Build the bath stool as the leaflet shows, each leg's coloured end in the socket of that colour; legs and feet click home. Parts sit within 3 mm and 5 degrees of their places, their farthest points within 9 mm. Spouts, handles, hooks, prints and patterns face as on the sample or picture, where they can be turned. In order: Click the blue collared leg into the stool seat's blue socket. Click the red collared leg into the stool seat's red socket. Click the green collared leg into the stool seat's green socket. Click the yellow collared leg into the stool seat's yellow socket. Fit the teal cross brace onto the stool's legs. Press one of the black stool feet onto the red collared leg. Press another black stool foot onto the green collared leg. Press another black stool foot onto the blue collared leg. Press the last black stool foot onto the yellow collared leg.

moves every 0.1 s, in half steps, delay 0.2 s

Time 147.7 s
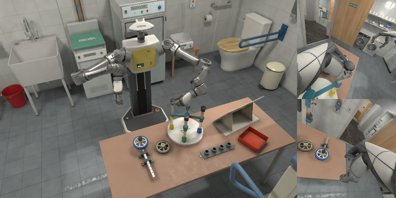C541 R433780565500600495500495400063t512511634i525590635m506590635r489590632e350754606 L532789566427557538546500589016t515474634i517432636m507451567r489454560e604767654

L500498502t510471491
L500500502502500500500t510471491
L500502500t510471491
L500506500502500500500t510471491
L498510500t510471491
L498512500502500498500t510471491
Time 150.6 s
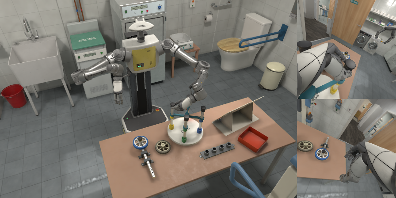C541 R433780565500600495500495400063t512511634i525590635m506590635r489590632e350754606 L532801565428557539547498588016t515473634i516432636m507451567r489454560e601772652

L501486504t510461484
Lt510461484i508539480
Lt510460484
Lt510460484
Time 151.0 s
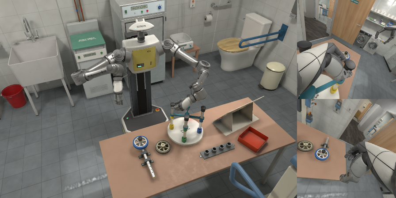C541 R433780564500600495500495400063t512511634i525590635m506590635r489590632e350754606 L532800565428557540547498588016t515474634i516432636m507451567r489454560e602771653

Lt510460484
Lt510460484
Lt508468490i506532486
L500496502t503487497i502513496
L500498502t500501500i500499500
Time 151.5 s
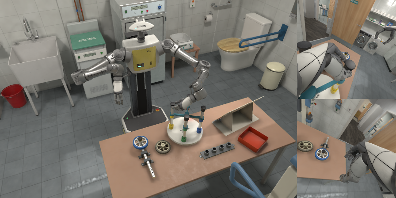C541 R433780565500600495500495400063t512511634i525590635m506590635r489590632e350754606 L532799565428557539547498588017t514475634i516432636m507451567r489454560e602771653

hold
L503498504
L503500504t500500499i500500499
Lt500502500i500499500
Lt499505500i500493500m500500502r500501503
Lt499506500i500489499m500501506r500502506
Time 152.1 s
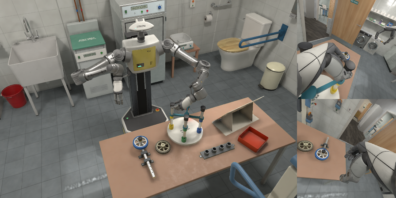C541 R433780565500600495500495400063t512511634i525590635m506590635r489590632e350754606 L532799565428557539547498588020t514476634i516428636m507451567r489454560e602771653

Lt499507500i500489499m500501506r500503507
Lt499508500i500490500m500500506r500502507
Lt500501500i500499500m500500506
L500494502t500502500i500498500m500501505r500500503
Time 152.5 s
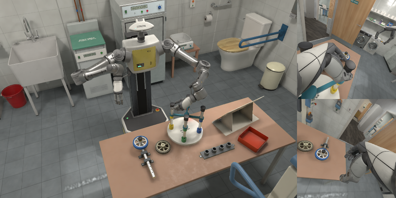C541 R433780565500600495500495400063t512511634i525590635m506590635r489590632e350754606 L532799565428557539546498589032t513483634i516417635m507452573r489456567e602771653

L500488502t499504500i500496500m500501504
L501478504t499508500i500491500r500500501
L501468504t498510500i500490500
L501456504t498511500i500490500
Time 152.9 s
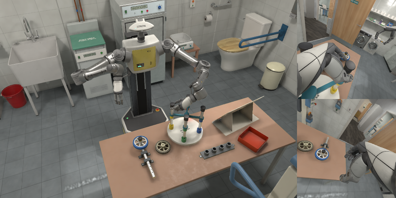C541 R433780565500600495500495400063t512511634i525590635m506590635r489590632e350754606 L532798565428557539546498589039t512488634i516412635m507453580r489457571e602770653

L501444504t498511500i500490500
L497434507498500498500t498511500i500489500
L492430513497500494500t498510499i500490499e508456497
L488432524494500489500i500492499e515446508
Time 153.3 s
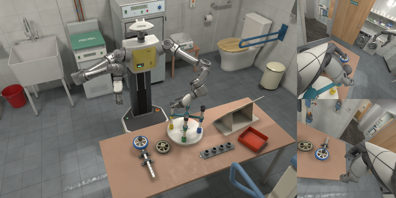C541 R433780565500600495500495400063t512511634i525590635m506590635r489590632e350754606 L532789565428557539546498589060t510502634i516398635m507453580r489457571e604765653

L481436535489502481500
L475444546486502476500
L470452551485502472500
L471460549486500474500
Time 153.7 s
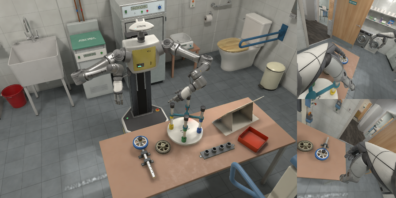C541 R433780565500600495500495400063t512511634i525590635m506590635r489590632e350754606 L529776570434566536547498588073t509510633i516388634m507453580r489457571e608753656

L476466542486500478500
L483476533491500483500
L489484522494502489500
L496492511
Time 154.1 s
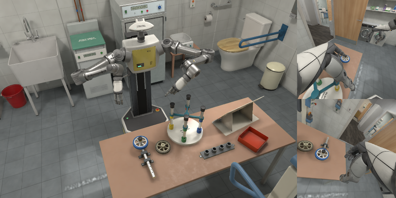C541 R433780565500600495500495400063t512511634i525590635m506590635r489590632e350754606 L524769579447580529546498589073t509510633i516388634m507453580r489457571e611743660

hold
hold
hold
hold
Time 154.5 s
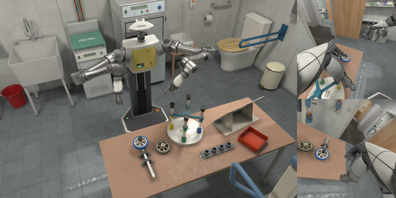C541 R433780565500600495500495400063t512511634i525590635m506590635r489590632e350754606 L523768580450582528547498588073t509510633i516388634m507453580r489457571e611742660

hold
hold
hold
hold
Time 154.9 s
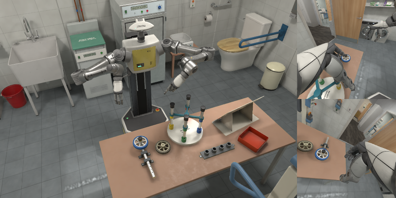C541 R433780565500600495500495400063t512511634i525590635m506590635r489590632e350754606 L523768580450582528547498588073t509510633i516388634m507453580r489457571e611742660

hold
hold
hold
hold
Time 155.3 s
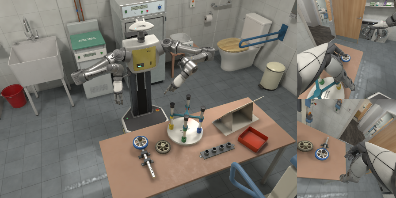C541 R433780565500600495500495400063t512511634i525590635m506590635r489590632e350754606 L523768580450582528547498588073t509510633i516388634m507453580r489457571e611742660

done
